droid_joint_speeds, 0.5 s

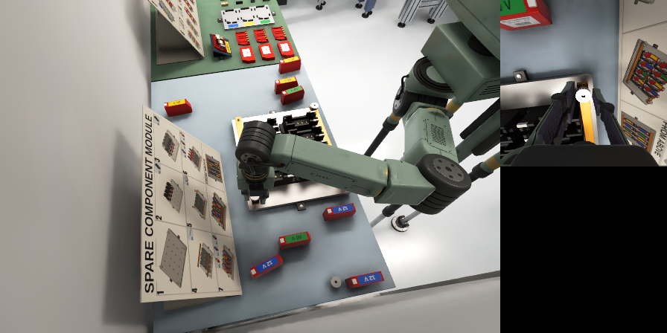R joints -63 107 82 86 73 98 73, 750 168 924, 1 -1 -100, 99 -13 1, 30. Torso joints 577. Base. Camera 805 451 1596, -8 -48 -87, -98 19 -2

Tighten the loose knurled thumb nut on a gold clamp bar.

[0.00, 0.10, 0.10, -0.01, -0.10, -0.08, -0.86, 0.83, -0.001, 0.000, 0.000, 0.000]
